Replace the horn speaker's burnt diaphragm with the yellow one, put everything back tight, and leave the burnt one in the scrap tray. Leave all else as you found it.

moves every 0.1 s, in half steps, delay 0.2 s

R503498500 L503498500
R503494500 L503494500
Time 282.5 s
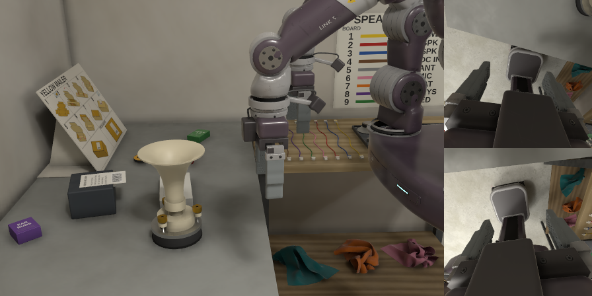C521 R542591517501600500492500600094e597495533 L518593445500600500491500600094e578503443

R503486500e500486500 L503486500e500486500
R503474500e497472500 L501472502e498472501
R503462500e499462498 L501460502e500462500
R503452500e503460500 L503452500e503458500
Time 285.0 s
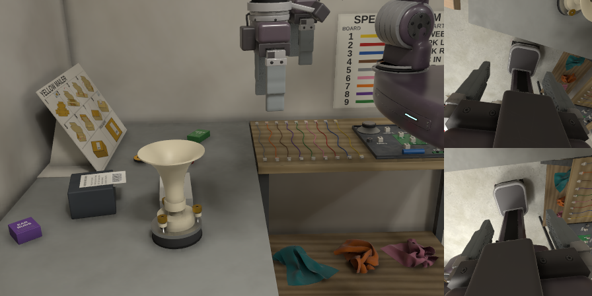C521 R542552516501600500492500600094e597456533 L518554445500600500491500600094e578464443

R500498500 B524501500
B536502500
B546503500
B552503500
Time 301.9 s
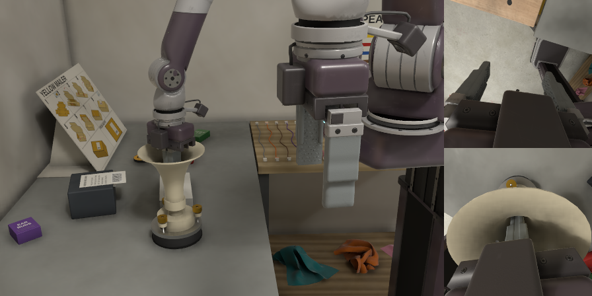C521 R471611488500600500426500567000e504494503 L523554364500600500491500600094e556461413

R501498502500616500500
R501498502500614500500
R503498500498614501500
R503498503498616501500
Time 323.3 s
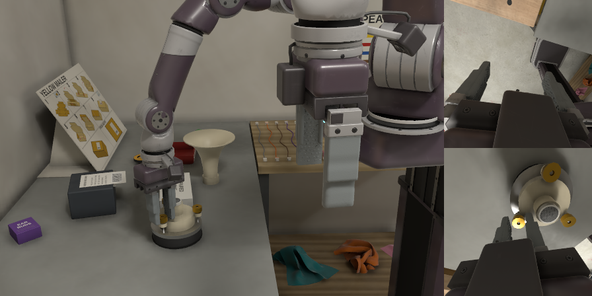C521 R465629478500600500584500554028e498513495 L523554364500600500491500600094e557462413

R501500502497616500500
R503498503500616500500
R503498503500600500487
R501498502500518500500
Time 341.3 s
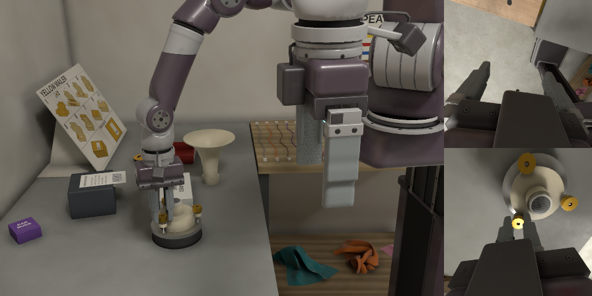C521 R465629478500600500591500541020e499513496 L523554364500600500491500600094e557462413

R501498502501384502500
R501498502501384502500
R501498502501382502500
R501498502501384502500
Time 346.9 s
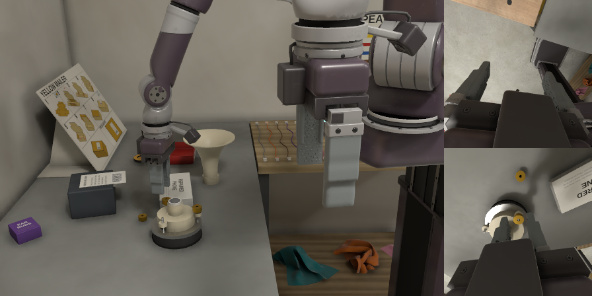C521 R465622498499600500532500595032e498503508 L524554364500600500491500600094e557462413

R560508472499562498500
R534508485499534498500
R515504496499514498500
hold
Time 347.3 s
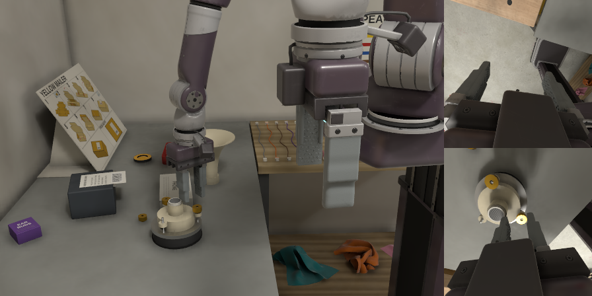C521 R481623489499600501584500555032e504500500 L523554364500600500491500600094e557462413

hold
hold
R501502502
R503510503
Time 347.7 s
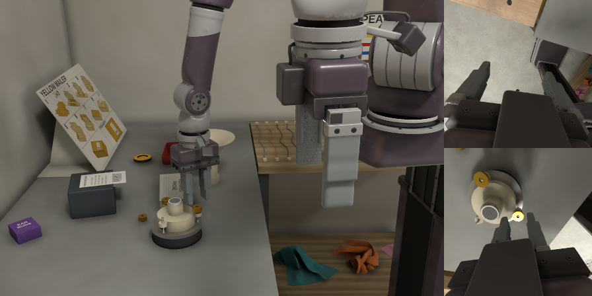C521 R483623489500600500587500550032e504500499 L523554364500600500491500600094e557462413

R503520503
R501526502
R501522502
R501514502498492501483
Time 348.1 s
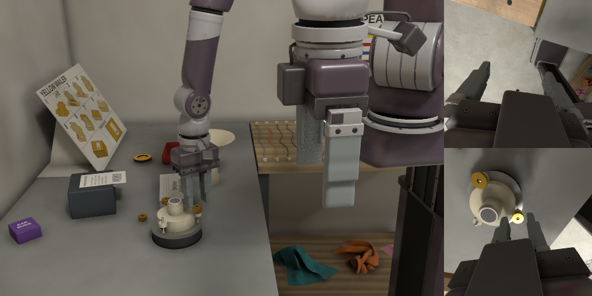C521 R483626489500600500587500550032e503502499 L523554364500600500491500600094e557462413

R503506503498450501500
R503502503501406502500
R503502503501388502500
R503502503500384500494
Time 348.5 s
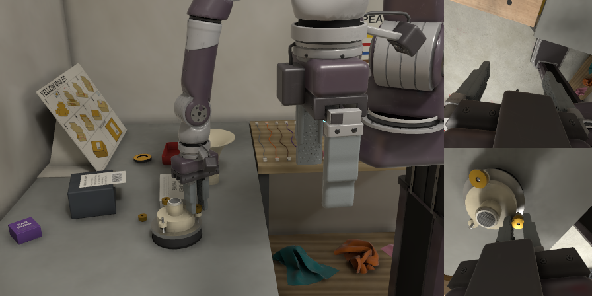C521 R483630489500600500578500563020e502505499 L523554364500600500491500600094e557462413

R503502503500382500500
R503502503501382502500
R501500502501384502500
R501500502503384500500
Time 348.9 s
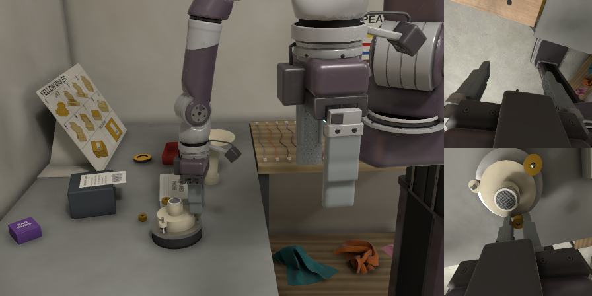C521 R483630489500600499502501600020e502505499 L523554364500600500491500600094e557462413

R503500503503382500500
R503500503501382502500
R503500503500384500500
R503500503501384502500
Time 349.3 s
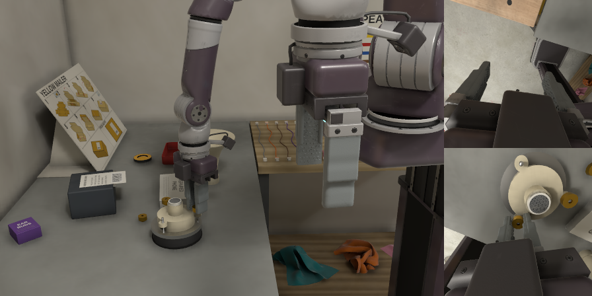C521 R483630489500600500423500564020e503505499 L523554364500600500491500600094e557462413

R503500503501384502500
R501500502501384502500
R501500502501384502500
R501500502501384502500
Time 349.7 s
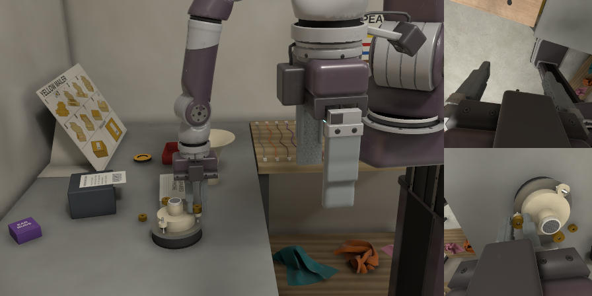C521 R483630489500600500402500480020e503505499 L523554364500600500491500600094e557462413

R503500503500384500500
R503500503500384500500
R503500503501384502500
R503500503501392502500
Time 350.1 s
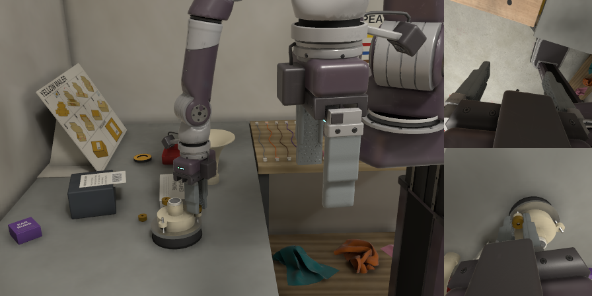C521 R483629489500600500454500411020e503505499 L523554364500600500491500600094e557462413

R503500503500434500500
R503500503500478500500
hold
hold
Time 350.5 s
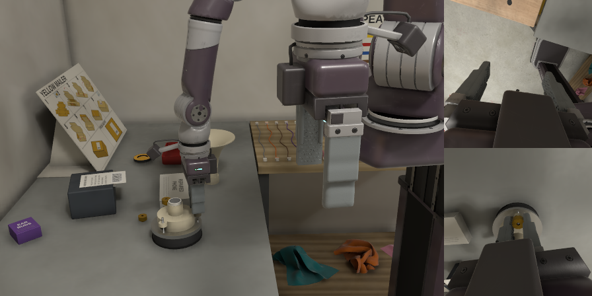C521 R483629489500600500524500403020e503505499 L523554364500600500491500600094e557462413

R503500503500550500510
R503500503500600500508
R501498502500616500500
R500498500497616500500
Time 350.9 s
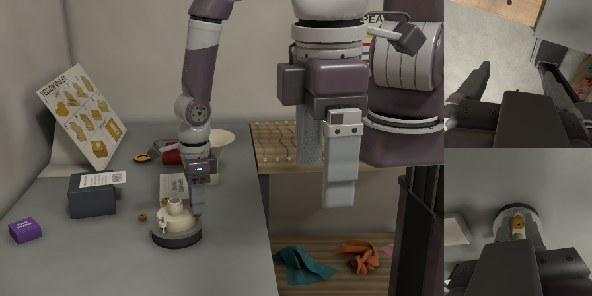C521 R483630489500600500511500401030e503505499 L523554364500600500491500600094e557462413

R500498500497616500500
R501498502500618500500
R503498503500618500500
R501498502499616498500
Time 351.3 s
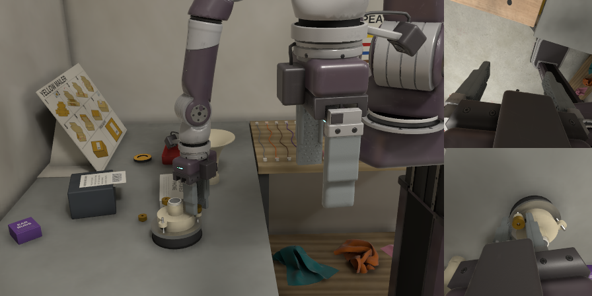C521 R483630489500600499430500429028e503505499 L523554364500600500491500600094e557462413

R501498502499616498500
R501500502499618498500
R501500502499618498500
R501498502500616500500
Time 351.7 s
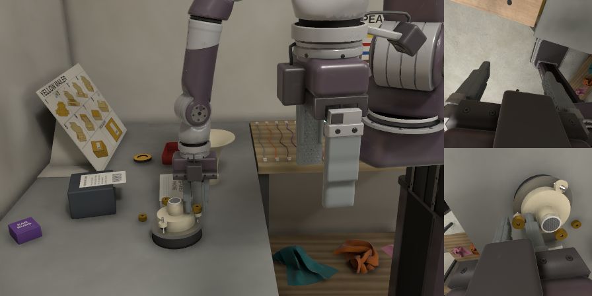C521 R483630489500600500401500511028e503505499 L523554364500600500491500600094e557462413

R503498503500616500500
R503498503497616500500
R501498502497616500500
R501498502499616498500
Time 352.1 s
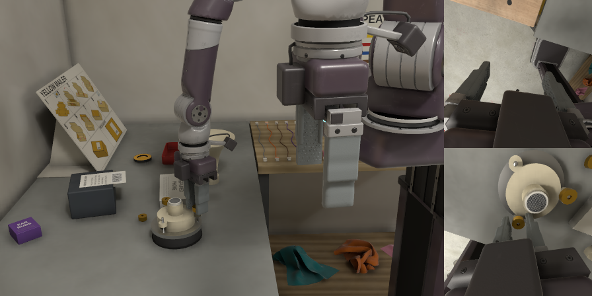C521 R483630489500600500447500585028e503505499 L523554364500600500491500600094e557462413

R501500502499618498500
R501500502500618500500
R504498502500616500500
R504498502497616500500
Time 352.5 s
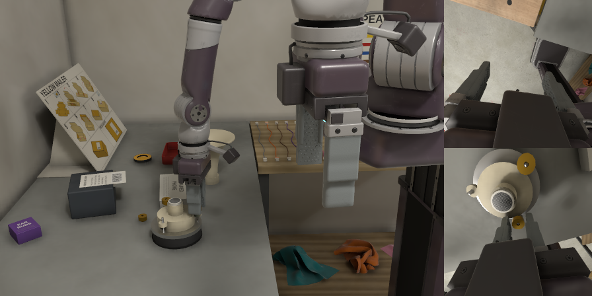C521 R483630489500600500533500594028e503505499 L523554364500600500491500600094e557462413

R501498502497618500500
R500498503500616500500
R501500502500616500500
R501500502498616501500
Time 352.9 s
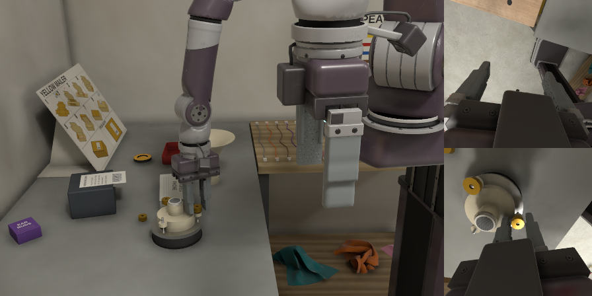C521 R483630489500600500590500543028e503505499 L523554364500600500491500600094e557462413

R501498502497618500500
R501498502499600498487
R503498503500516500500
R501498502501430502500
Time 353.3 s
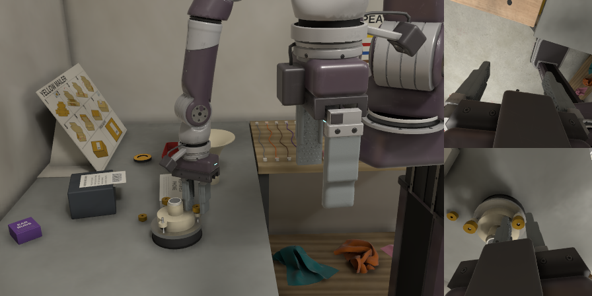C521 R483630489500600500590500457028e502505499 L523554364500600500491500600094e557462413

R501498502501390502500
R501498502501382502494
R501498502501382502500
R501498502501382502500
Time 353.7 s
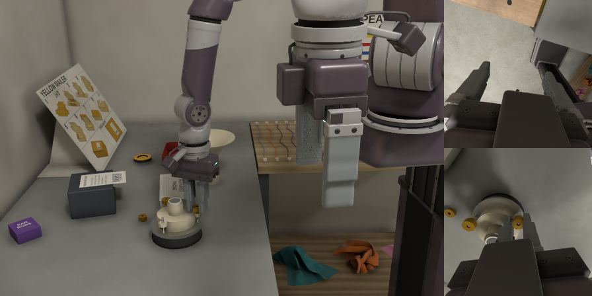C521 R483630489500600500596500473020e503505499 L523554364500600500491500600094e557462413

R501498502501382502500
R503498503501384502500
R503498503500384500500
R503498503500384500500
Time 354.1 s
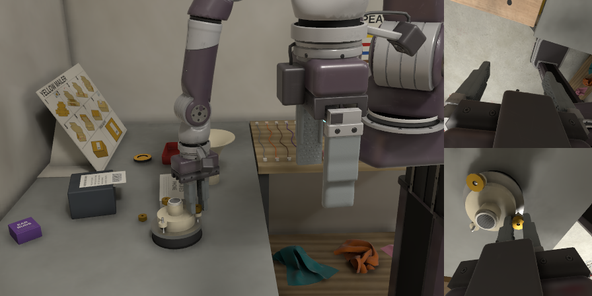C521 R483630489500600500587500550020e503505499 L523554364500600500491500600094e557462413

R503498503501382502500
R503498503501382502500
R503498503501384502500
R503498503501384502500
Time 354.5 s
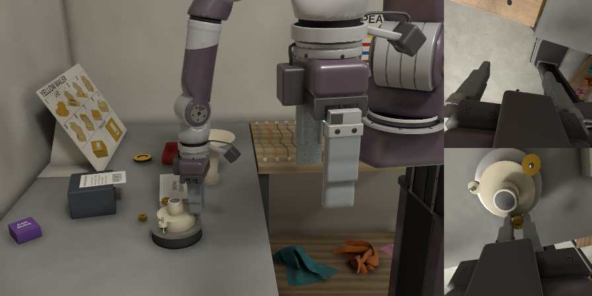C521 R483630489500600500504500600020e503505499 L523554364500600500491500600094e557462413

R503498503501382502500
R503498503503382500500
R503498503501384502500
R503498503501384502500
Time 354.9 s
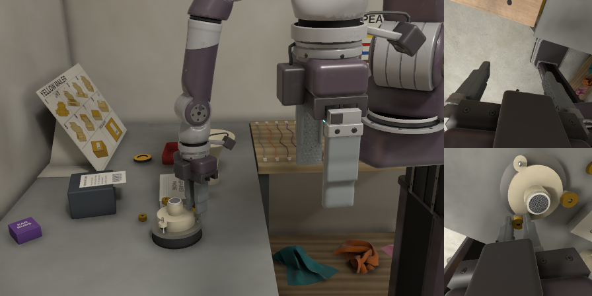C521 R483630488500600499424501565020e503505499 L523554364500600500491500600094e557462413

R503498503501382502500
R503498503501382502500
R503498503501384502500e496498495 Le499502498
R503498503500384503500
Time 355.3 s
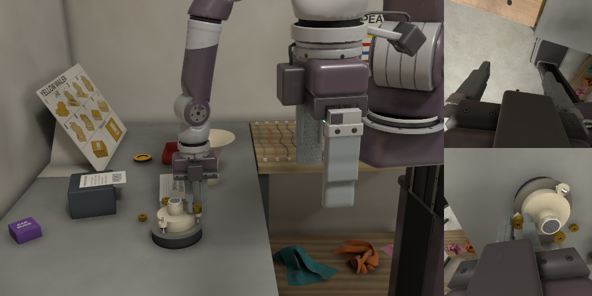C521 R483630488501600499402501482020e503505499 L523554364500600500491500600094e557462413

R503498503500382503500
R503498503500382503500
R501498502500384503500
R501498502501392502500
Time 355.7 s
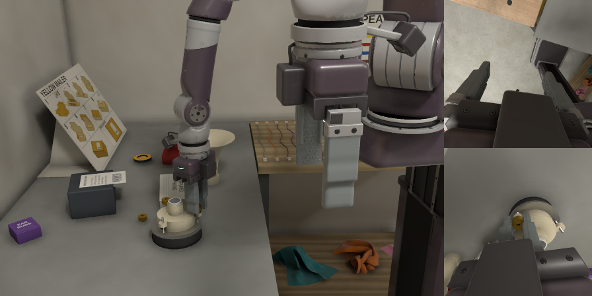C521 R483629489501600500453500412020e502505499 L523554364500600500491500600094e557462413

R501498502501432502500
hold
hold
hold
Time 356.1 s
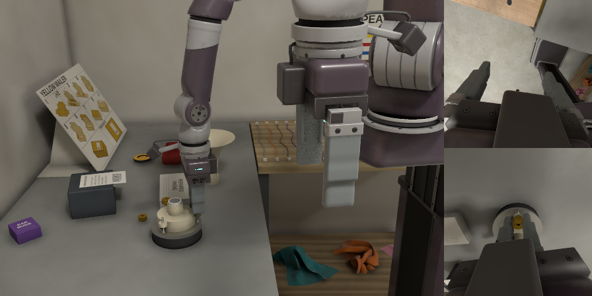C521 R483629489500600500521500402020e503505499 L523554364500600500491500600094e557462413

R501498502500550500510
R501498502498600501508
R501498502498616501500
R503498503499616498500
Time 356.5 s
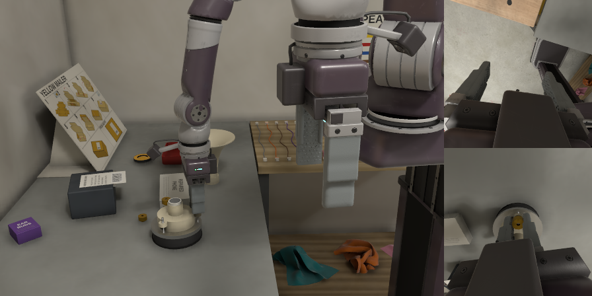C521 R483629489500600500510500401020e503505499 L523554364500600500491500600094e557462413

R501498502499616498500
R501500502499616498500
R501500502499618498500
R501498502500618500500
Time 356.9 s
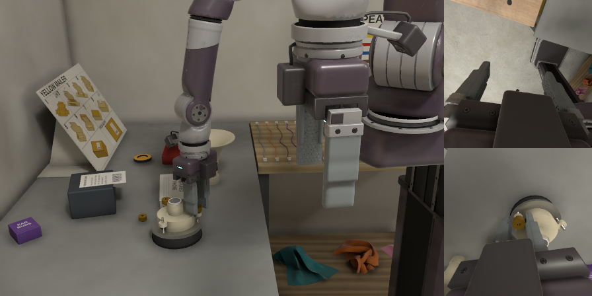C521 R483629489500600500429500429028e503505499 L523554364500600500491500600094e557462413

R503498503500616500500
R503498503499616498500
R501498502499618498500
R501498502500618500500
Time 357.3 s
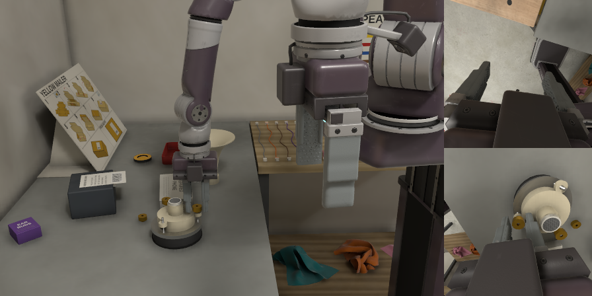C521 R483629489500600500401500511028e503505499 L523554364500600500491500600094e557462413

R501500502500616500500
R501500502497616500500
R503498503497616500500
R503498503499618498500
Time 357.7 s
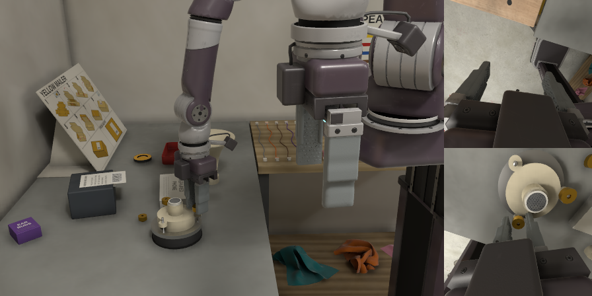C521 R483629488500600500447500585028e503505498 L523554364500600500491500600094e557462413

R501498502499618498500
R501498502500616500500
R501498502500616500500
R503500500498616501500
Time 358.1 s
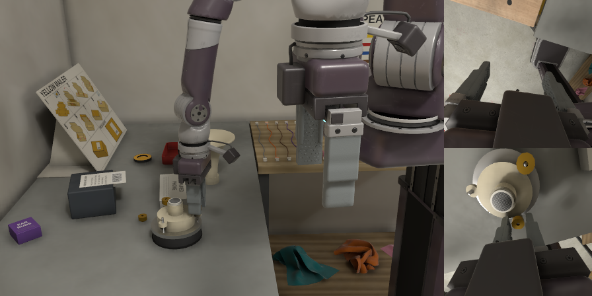C521 R483629489500600500533500594028e503505499 L523554364500600500491500600094e557462413

R503500503497616500500
R503498503497618500500
R501498502500618500500
R501498502500616500500
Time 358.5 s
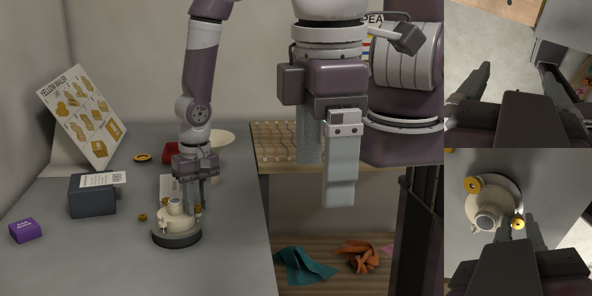C521 R483630489500600500594500534028e503505499 L523554364500600500491500600094e557462413

R501498502498616501500
R501498502497600500487
R501498502500518500500
R501498502501428502500
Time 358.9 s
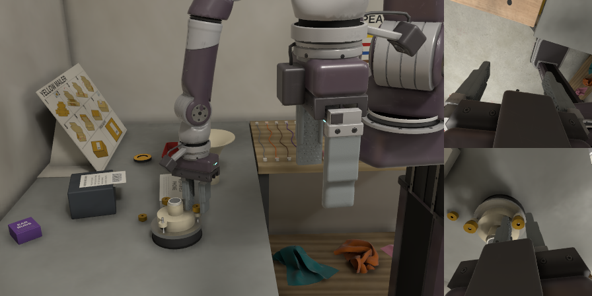C521 R483629489500600500590500457028e503505499 L523554364500600500491500600094e557462413

R501498502501390502500
R501498502501382502494
R501498502501382502500
R501498502501384502500
